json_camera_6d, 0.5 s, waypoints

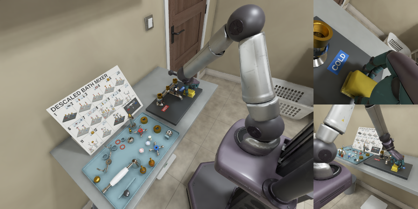R 216 -86 965, 9 70 71, 59 -61 53, 33, tips 15 21 124, 24 69 125, 6 69 125, -10 43 56, -22 41 51. Base. Camera 1504, -9 -70 -71
{"arm": {"position": [0.216, -0.086, 0.965], "rotation": [-0.803, -0.369, 0.468, 0.589, -0.608, 0.532], "gripper": 0.033, "thumb": [0.015, 0.021, 0.124], "index": [0.024, 0.069, 0.125], "middle": [0.006, 0.069, 0.125], "ring": [-0.010, 0.043, 0.056], "little": [-0.022, 0.041, 0.051]}, "base": [0.000, 0.000, 0.000]}

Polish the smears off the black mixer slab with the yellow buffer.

{"arm": {"position": [0.217, -0.129, 0.939], "rotation": [-0.952, -0.151, 0.267, 0.294, -0.696, 0.655], "gripper": 0.019, "thumb": [0.020, 0.063, 0.107], "index": [0.021, 0.047, 0.119], "middle": [0.006, 0.049, 0.116], "ring": [-0.010, 0.043, 0.056], "little": [-0.021, 0.041, 0.051]}, "base": [0.000, 0.000, 0.000]}
